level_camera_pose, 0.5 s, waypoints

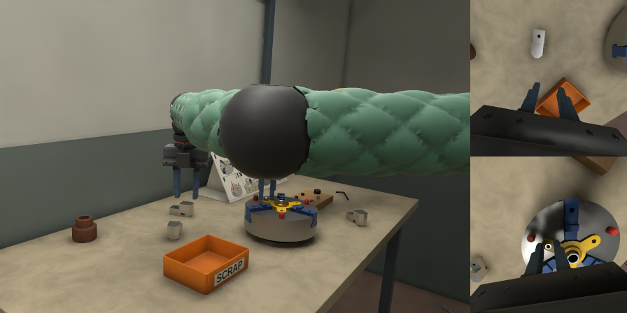R 109 346 1102, 1 100 0, 100 -1 4, 20. L -108 301 941, 0 100 0, 99 0 -11, 35. Base. Camera 451, 1 21 98, 100 -5 0
R527586525501600500600499504020 L473575485500600500599500489035 B500500500

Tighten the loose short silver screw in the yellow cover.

R527587525501600500567499574000 L473575485501600500599499489035 B500500501
